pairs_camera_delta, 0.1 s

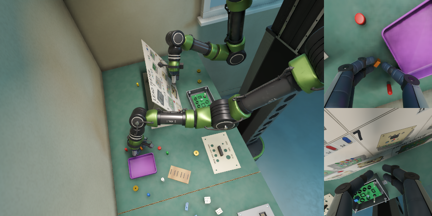R 73 -153 1031, 9 52 85, 14 -85 50, 19, tips 0 -19 145, 12 18 147, -12 18 147. L -110 205 949, 7 47 88, -41 82 -40, 15, tips 0 17 146, 12 -15 147, -12 -16 147. Base. Camera 926, -9 -52 -85

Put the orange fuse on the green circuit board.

R: position x=+0 y=+0 z=+0 rotation rx=+0.0 ry=+0.0 rz=+0.0 grip=-1 thumb thumb_x=+0 thumb_y=+0 thumb_z=+0 index index_x=+0 index_y=+0 index_z=+0 middle middle_x=+0 middle_y=+0 middle_z=+0 | L: position x=+0 y=+0 z=+0 rotation rx=+0.0 ry=-0.1 rz=+0.0 grip=-9 thumb thumb_x=+0 thumb_y=-5 thumb_z=+0 index index_x=+0 index_y=+5 index_z=+0 middle middle_x=+0 middle_y=+6 middle_z=+0 | base forward=+0 left=+0 turn_left=+0.0
